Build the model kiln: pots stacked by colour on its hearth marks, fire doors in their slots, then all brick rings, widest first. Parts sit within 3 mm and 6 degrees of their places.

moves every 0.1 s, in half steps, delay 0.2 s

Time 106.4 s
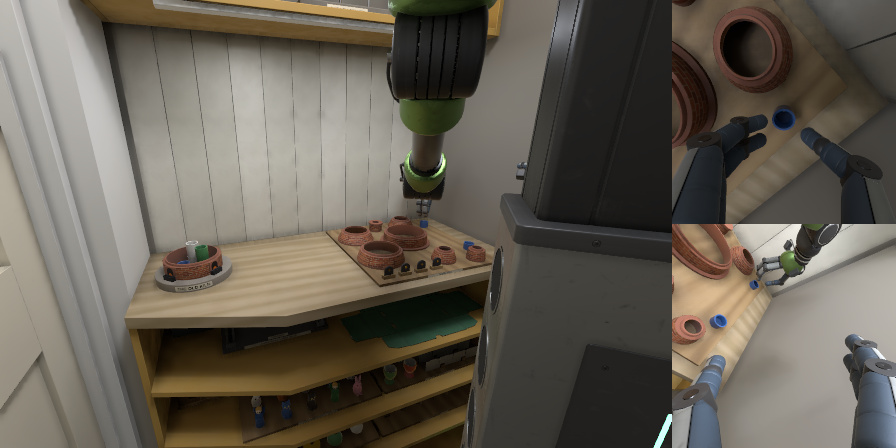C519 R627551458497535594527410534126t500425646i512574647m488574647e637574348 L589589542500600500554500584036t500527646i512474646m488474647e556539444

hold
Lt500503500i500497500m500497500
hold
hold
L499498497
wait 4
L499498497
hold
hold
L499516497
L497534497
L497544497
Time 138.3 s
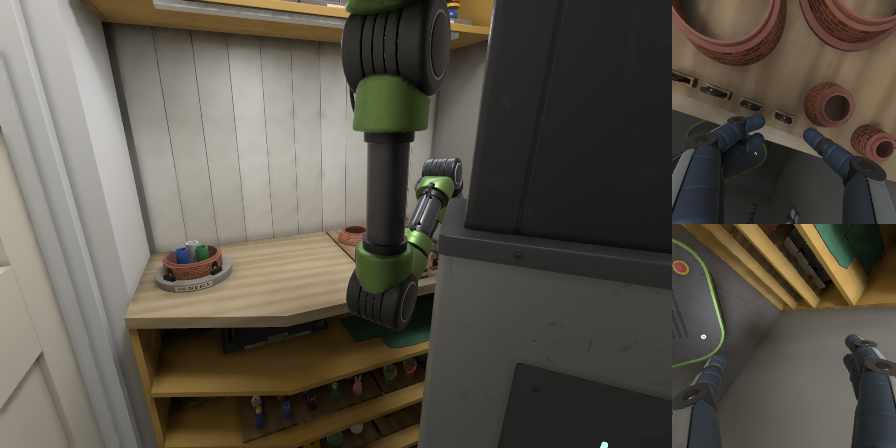C519 R619628389510589545539455580126t500425646i512574647m488574647e623569292 L574587450494598517580495559042t500530645i512471646m488471647e520575368

hold
hold
hold
Lt500496500i500503501m500505500
Lt500495500i500504501
Lm500505500
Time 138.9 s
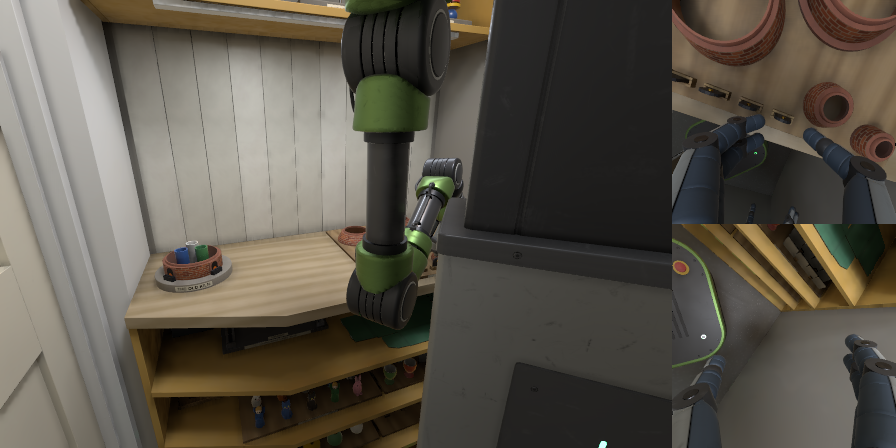C519 R619628389510589545539455580126t500425646i512574647m488574647e623569292 L574587450494598517580495559042t500530645i512471646m488471647e520575368

Lt500498500i500502500
Lt500493498i500506498m500506498
Lt500498499i500503499m500502499
Lt500494499i500506499m500505499
Lt500502501i500499501m500498501
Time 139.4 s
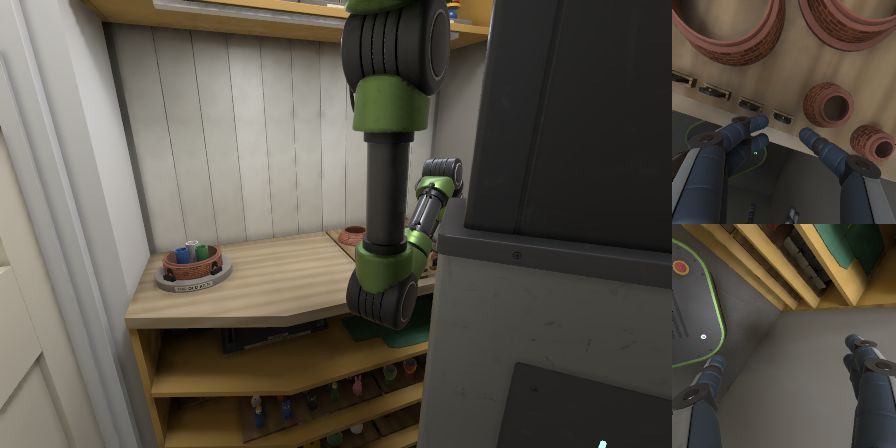C519 R619628389510589545539455580126t500425646i512574647m488574647e623569292 L574587450494598517580495559028t500523645i512477646m488478646e520575368

hold
hold
L501526498
L501550498
L501554498500498500500
L499540497
